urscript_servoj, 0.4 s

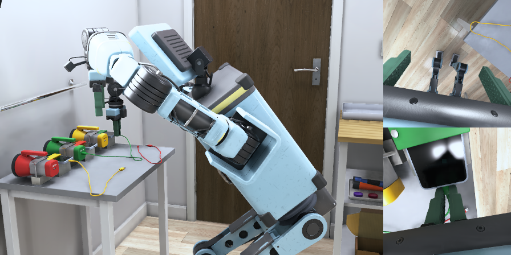R joints 137 82 -95 87 -89 96 -151, 470 -579 65, 0 0 -100, -41 -91 0, 9. L joints 162 23 -88 83 -58 109 -114, 489 107 323, 0 0 -100, 0 -100 0, 110. Torso joints 245. Base. Camera 380 1585 621, -11 -96 -24, -99 12 -1
servoj([2.3890, 1.4353, -1.6550, 1.5224, -1.5464, 1.6692, -2.6319]) # right
rq_move(235) # right
servoj([2.8296, 0.4057, -1.5350, 1.4469, -1.0201, 1.8975, -1.9964]) # left
rq_move(0) # left
set_torso([0.245])
set_base([0.000, 0.000, 0.0000])

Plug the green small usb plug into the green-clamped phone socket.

servoj([2.3854, 1.4364, -1.6487, 1.5226, -1.5545, 1.6519, -2.6334]) # right
rq_move(255) # right
servoj([2.8277, 0.4021, -1.5364, 1.4408, -1.0217, 1.8978, -1.9996]) # left
